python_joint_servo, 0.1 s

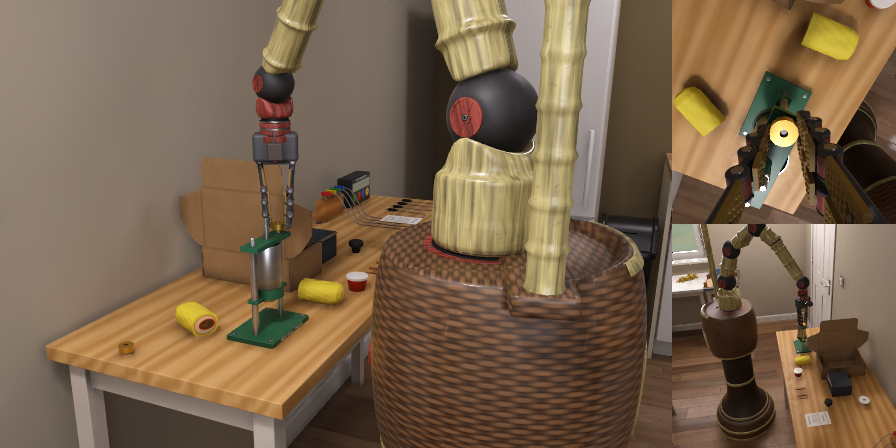R joints 38 19 25 102 0 35 -143, 447 -327 1095, 0 1 -100, -97 -24 0, 27. Torso joints 416. Base. Camera 83 917 1432, 18 -95 -26, -98 -19 -1
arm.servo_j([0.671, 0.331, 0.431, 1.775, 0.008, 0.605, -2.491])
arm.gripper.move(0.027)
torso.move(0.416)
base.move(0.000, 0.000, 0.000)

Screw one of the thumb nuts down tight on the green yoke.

arm.servo_j([0.672, 0.331, 0.433, 1.772, 0.012, 0.607, -2.176])
arm.gripper.move(0.022)
